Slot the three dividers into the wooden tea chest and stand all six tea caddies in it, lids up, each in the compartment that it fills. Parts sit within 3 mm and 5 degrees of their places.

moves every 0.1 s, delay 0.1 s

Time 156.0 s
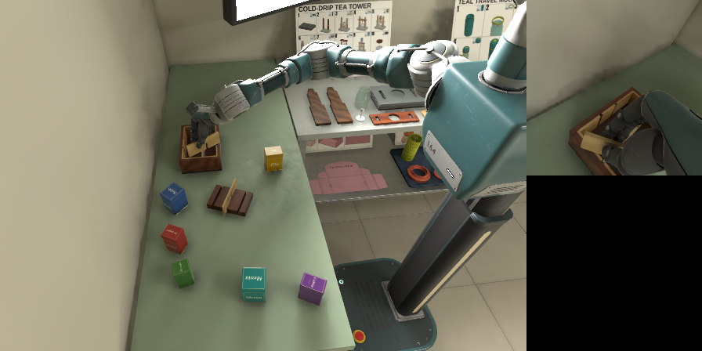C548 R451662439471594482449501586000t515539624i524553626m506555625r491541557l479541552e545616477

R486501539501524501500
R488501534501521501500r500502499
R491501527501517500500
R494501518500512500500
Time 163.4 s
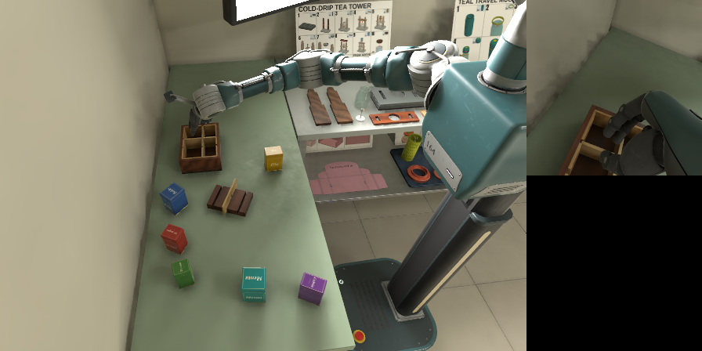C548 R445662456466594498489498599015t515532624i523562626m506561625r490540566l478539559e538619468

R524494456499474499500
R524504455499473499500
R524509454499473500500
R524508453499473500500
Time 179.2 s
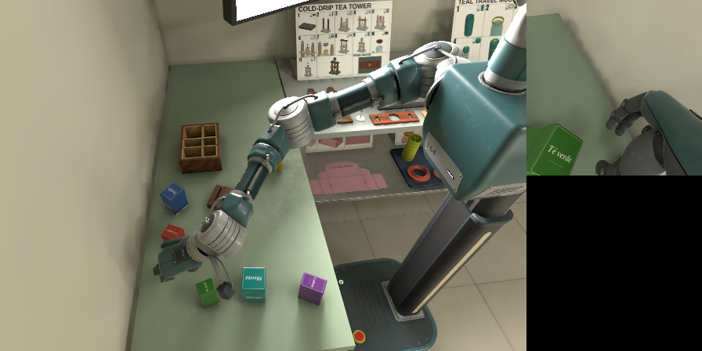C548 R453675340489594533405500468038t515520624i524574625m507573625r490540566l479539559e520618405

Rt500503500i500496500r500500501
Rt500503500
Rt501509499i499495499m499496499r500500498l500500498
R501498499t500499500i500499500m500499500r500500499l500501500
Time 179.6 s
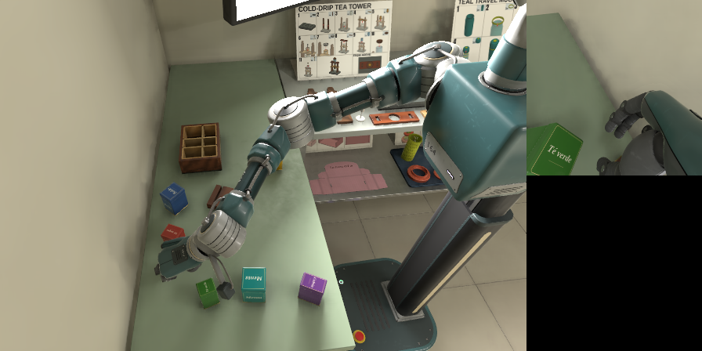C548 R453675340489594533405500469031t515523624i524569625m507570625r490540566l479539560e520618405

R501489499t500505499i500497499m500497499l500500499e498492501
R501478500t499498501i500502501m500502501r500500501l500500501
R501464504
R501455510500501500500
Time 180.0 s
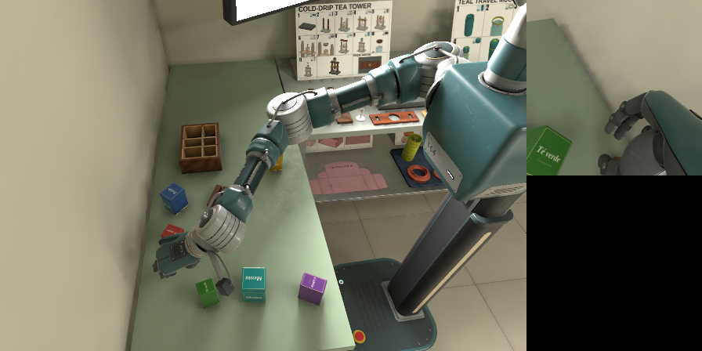C548 R453669340489594533405500468027t515526624i524568625m506568625r490540566l478539559e519615406

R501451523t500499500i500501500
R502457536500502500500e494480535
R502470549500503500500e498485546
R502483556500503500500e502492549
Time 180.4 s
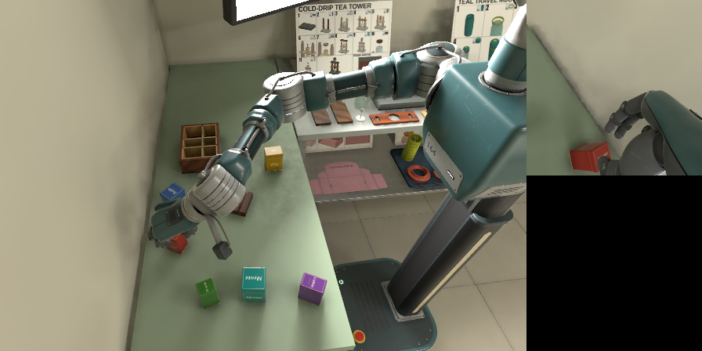C548 R454649354489594533404499471030t515525624i524569626m506570626r490540566l478539559e516606422

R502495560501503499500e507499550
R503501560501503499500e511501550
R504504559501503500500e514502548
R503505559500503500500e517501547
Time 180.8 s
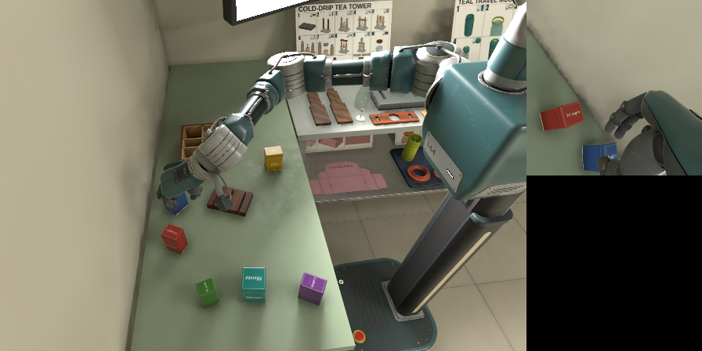C548 R454649379491594534403499475030t515525624i524569626m506570626r490540566l478539559e521606444

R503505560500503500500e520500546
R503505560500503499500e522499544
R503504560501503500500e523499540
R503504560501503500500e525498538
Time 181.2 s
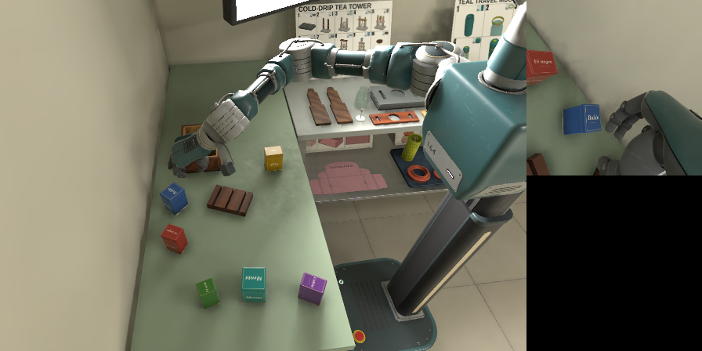C548 R455651401492594534402500478030t515525624i524569626m506570626r490540566l478539559e527606458

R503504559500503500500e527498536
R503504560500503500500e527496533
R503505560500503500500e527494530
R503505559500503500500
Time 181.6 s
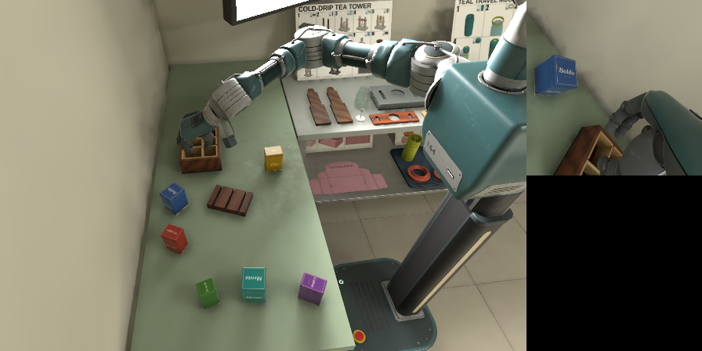C548 R455653430494594534401500483030t515525624i524569626m506570626r490540566l478539559e541604477

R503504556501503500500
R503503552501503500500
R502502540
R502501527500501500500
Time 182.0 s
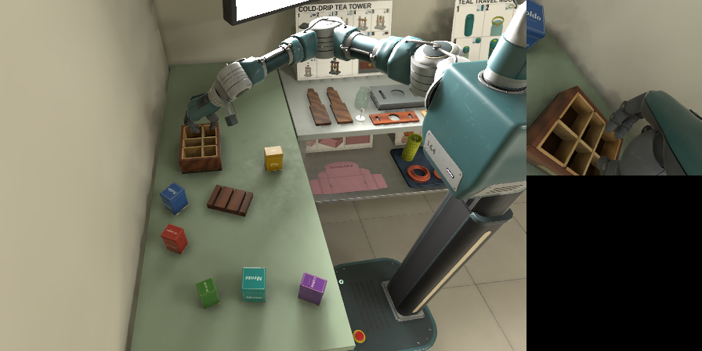C548 R456655450495594535401500487030t515525624i524569626m506570626r490540566l478539559e549603484

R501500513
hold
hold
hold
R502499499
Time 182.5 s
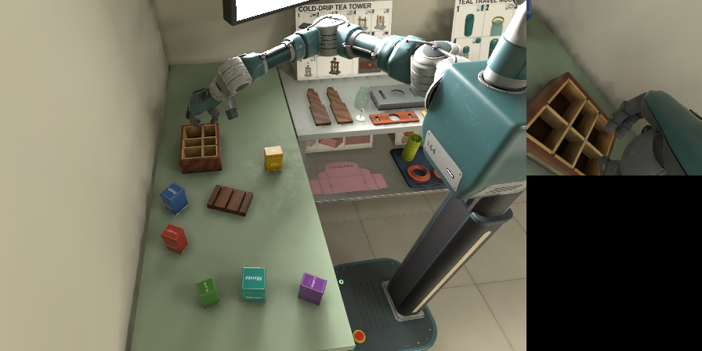C548 R456655455495594535401500487030t515525624i524569626m506570626r490540566l478539559e552602486

R502499498t500498500i500502500m500502500
R503500489500496500500t500492500i500508500m500508500
R504501476500491500500t500489500i500511500m500511500
R505501461500484500500
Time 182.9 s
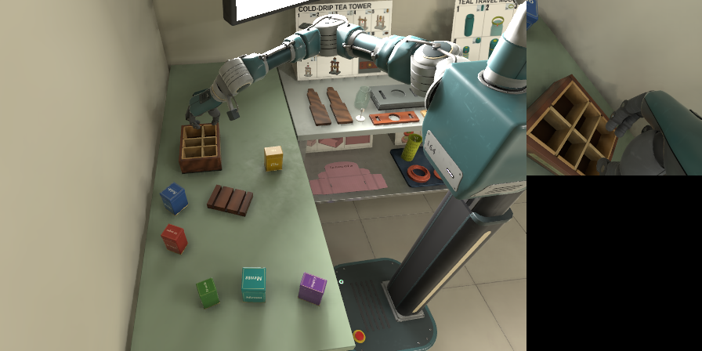C548 R456656452494594535401500484038t515520624i524574626m506574626r490540566l478539559e552602486

R507502449500479500500
R508502441500476500500e489501492
R509503437500474499500t500499500
R509502436499473499500
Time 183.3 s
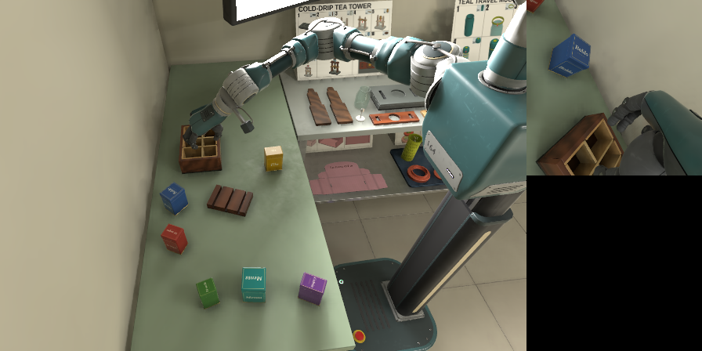C548 R459657431484594532411500455052t515514624i524580626m506581626r490540566l478539559e549603484

R509503436499473500500
R508502437499474500500
R508503437499474500500
R508503437499473500500e478503476
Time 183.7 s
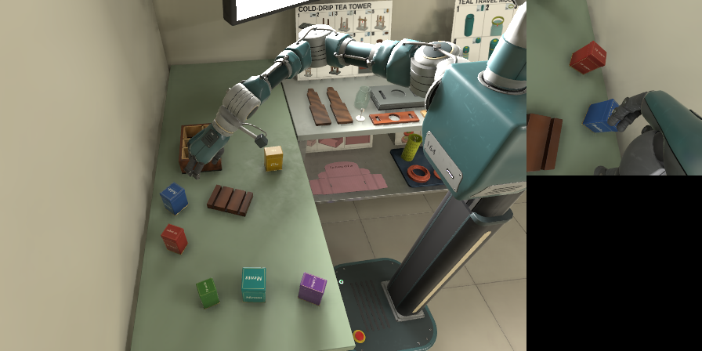C548 R462658401473594522438500421053t515513624i524581626m506581626r490540566l478539559e539606475

R509503437500473500500e477502473
R508502437500474500500e476502469
R508503437499474499500
R508503437499473499500
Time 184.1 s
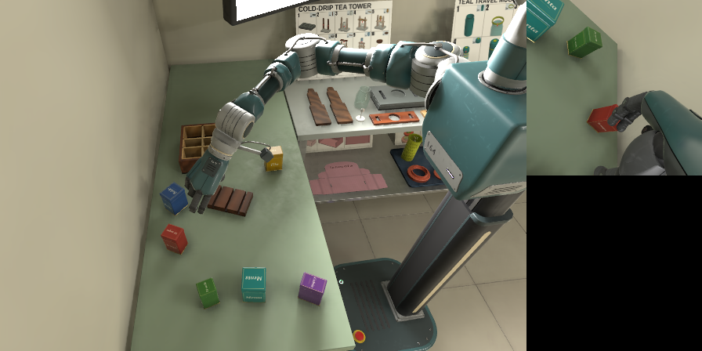C548 R464659378467594512468501405053t515513624i524581626m506581626r490540566l478539559e532607466

R508502437500473500500
R508502437500473500500
R508503438500474500500
R507503440499475500500
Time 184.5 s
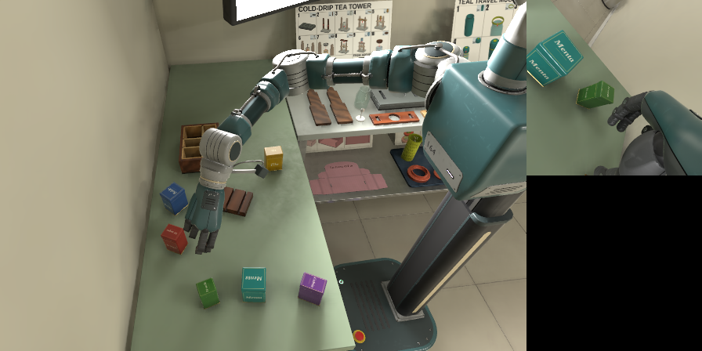C548 R467661348467594497510501401053t515513624i524581626m506581626r490540566l478539559e521611442

R507503445499476500500
R506502457499481500500
R505501470500487501500
R503500485500493501500
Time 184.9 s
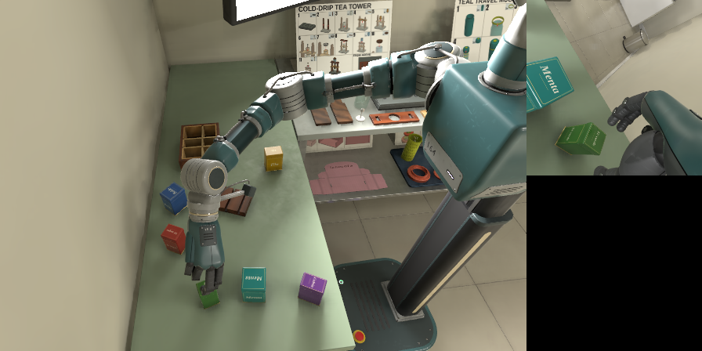C548 R469662330469594488536500407053t515513624i524581626m506581626r490540566l478539559e519614427

R502499494
hold
hold
hold
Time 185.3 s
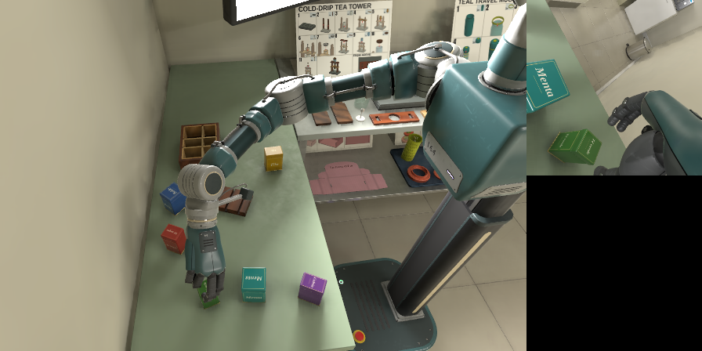C548 R470662328469594486539500408053t515513624i524581626m506581626r490540566l478539559e518614422

hold
R501508500e500501498
R501516501
R501521501
R502521500501500501500
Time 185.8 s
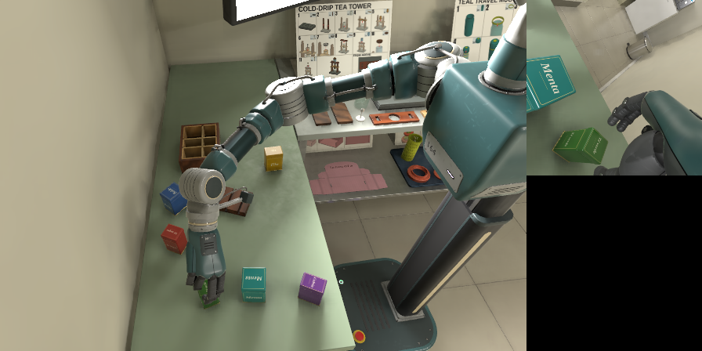C548 R470666328469594486539500408053t515513624i524581626m506581626r490540566l478539559e519615422

R502520499
R502516499t500503500i500497500m500497500
R501510499t500509500i500492500m500491500
R501504500t500512500i500488500m500487500
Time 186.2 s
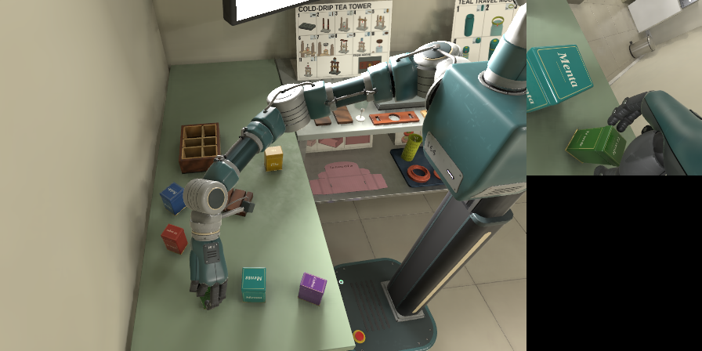C548 R470674328468594487539501408050t515514624i524579626m506579626r490540566l478539559e520619421

Rt500501500i500498500m500498500
Rt501506499i500497499m500497499r500500499l501500499
Rt501512498i499494499m500495498r500500497l501500497
Rt502519496i499489498m500490497
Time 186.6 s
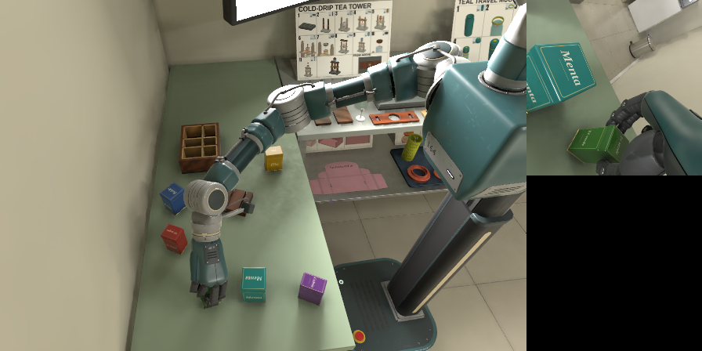C548 R470675328468594487539501408033t515523624i523571625m506571625r490540565l479539558e520619421

R501498499t501516496r500500497
R501489500499500500500t501516496i499491498m500491497r500500497l501500498
R502479503i499491498l501501498
R500473518499501500500r500500497l500500498e497486521
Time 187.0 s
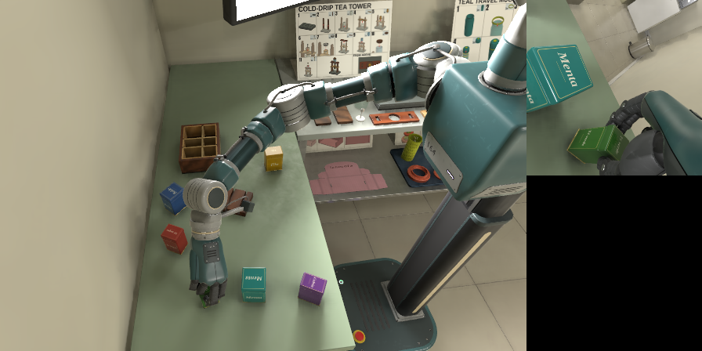C548 R470671329468594486539500408031t515524624i523570625m507570625r490540561l479539555e520618423

R498473535500503500500r500500497l500500498
R496480551500504499500
R496488558500504499500r500501498l500501498
R495494561500503500500
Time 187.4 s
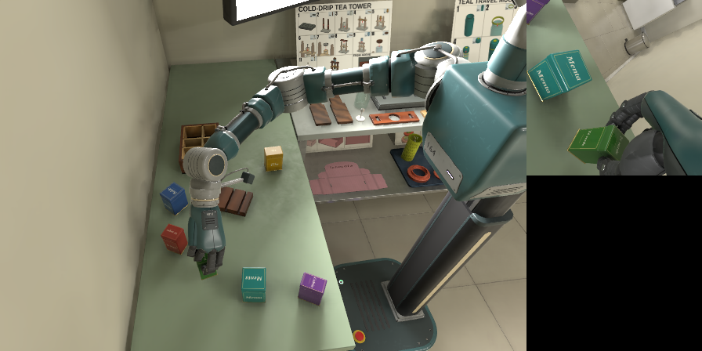C548 R468662348468594487535499406031t515524624i523570625m507570625r490540559l479540553e521614440

R495493561501504500500e515494543
R495493561501504500500r500501499l500501499e517493541
R495492561501504500500e518493538
R495494561500504500500e519495535
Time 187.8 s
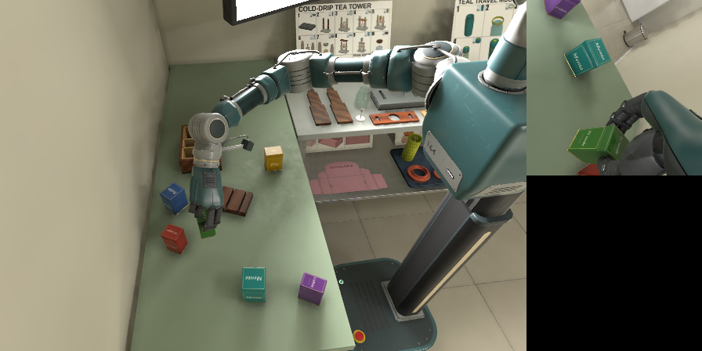C548 R466660371467594489530500405031t515524624i523570625m507570625r490541557l478541552e527612454

R495493561500504499500m499492498r499501499l500501499e520495532
R496493561501504499500e520494529
R496493561501504500500e519494526
R495493561500504500500r500501499e519493524
